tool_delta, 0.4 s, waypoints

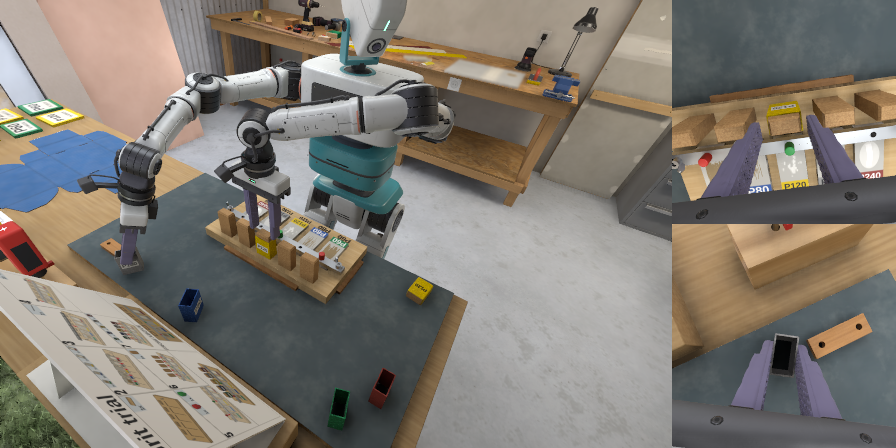R -456 600 535, -34 93 -15, -42 0 91, 27. L -132 535 586, 0 100 1, -85 -1 53, 55. Base. Camera 1512, 5 65 76, 100 -8 0

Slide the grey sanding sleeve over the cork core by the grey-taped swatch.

R471494432494497517496 L539436444501501499495 B500500500
